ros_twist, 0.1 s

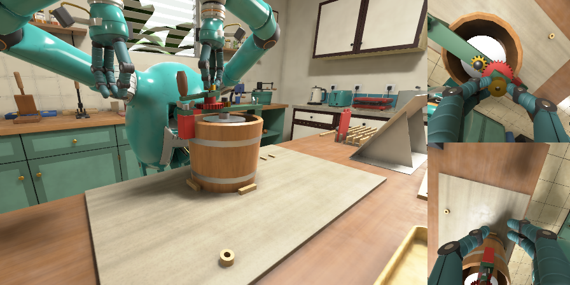R 429 -313 286, -1 -1 -100, -96 -27 2, 29, tips 0 -24 145, 12 22 146, -12 22 146. L 434 -82 301, -2 -4 -100, 56 -83 2, 24, tips 0 21 145, 12 -19 146, -12 -21 146. Base. Camera 889 -399 296, -78 56 -28, 59 81 0

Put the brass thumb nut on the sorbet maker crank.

right_twist: {linear: {x: 0.000, y: 0.000, z: 0.000}, angular: {x: 0.00, y: 0.00, z: 0.00}}
right_gripper: {position: 0.030}
right_thumb: {thumb_x: 0.000, thumb_y: 0.000, thumb_z: 0.000}
right_index: {index_x: 0.000, index_y: 0.000, index_z: 0.000}
right_middle: {middle_x: 0.000, middle_y: 0.000, middle_z: 0.000}
left_twist: {linear: {x: -0.005, y: 0.005, z: 0.000}, angular: {x: -0.03, y: -0.05, z: -2.12}}
left_gripper: {position: 0.009}
left_thumb: {thumb_x: 0.000, thumb_y: 0.000, thumb_z: 0.000}
left_index: {index_x: 0.000, index_y: 0.000, index_z: 0.000}
left_middle: {middle_x: 0.000, middle_y: 0.000, middle_z: 0.000}
cmd_vel: {linear: {x: 0.000, y: 0.000}, angular: {z: 0.00}}
